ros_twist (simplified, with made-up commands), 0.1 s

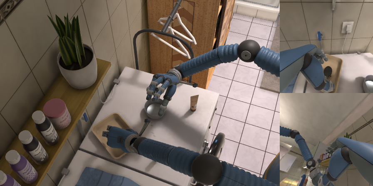R 795 26 336, 0 98 -20, 16 19 97, 152, tips 27 -14 197, 42 164 200, 11 164 200, -18 65 107. L 939 148 127, 14 -48 -87, -97 -25 -1, 108, tips 26 -8 198, 42 -142 200, 11 -142 200, -19 -65 106. Camera 383 833 1728, 31 -49 -82, -89 -45 -7

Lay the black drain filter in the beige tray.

right_twist: {linear: {x: 0.000, y: 0.001, z: 0.000}, angular: {x: 0.00, y: 0.00, z: 0.00}}
right_gripper: {position: 0.152}
right_thumb: {thumb_x: 0.000, thumb_y: 0.000, thumb_z: 0.000}
right_index: {index_x: 0.000, index_y: 0.000, index_z: 0.000}
right_middle: {middle_x: 0.000, middle_y: 0.000, middle_z: 0.000}
right_ring: {ring_x: 0.000, ring_y: 0.000, ring_z: 0.000}
left_twist: {linear: {x: -0.100, y: 0.012, z: 0.082}, angular: {x: 0.00, y: 0.00, z: 0.00}}
left_gripper: {position: 0.126}
left_thumb: {thumb_x: 0.000, thumb_y: 0.023, thumb_z: 0.000}
left_index: {index_x: -0.005, index_y: -0.019, index_z: 0.001}
left_middle: {middle_x: 0.000, middle_y: -0.017, middle_z: 0.000}
left_ring: {ring_x: 0.000, ring_y: 0.000, ring_z: 0.000}
